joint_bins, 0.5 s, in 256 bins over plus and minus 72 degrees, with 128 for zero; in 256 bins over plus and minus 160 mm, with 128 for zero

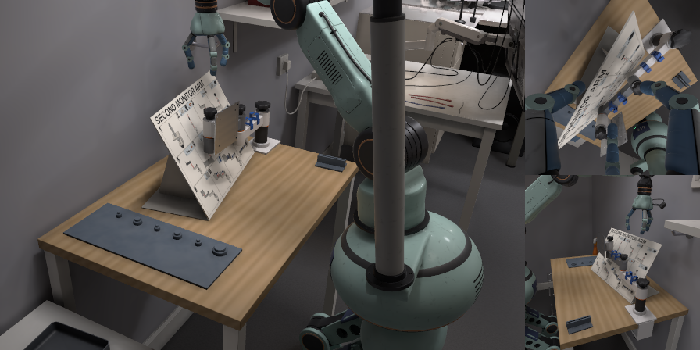R joints 21 33 50 2 90 145, 544 -211 1095, -4 -1 -100, -97 -24 5, 88, tips 0 -52 147, 45 26 147, -45 26 147. Torso joints 225. Base. Camera -214 1012 1529, 37 -79 -48, -89 -45 5

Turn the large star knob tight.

136 131 120 132 131 120 161 128 128 128 128 128 128 128 128 128 128 128 128 128
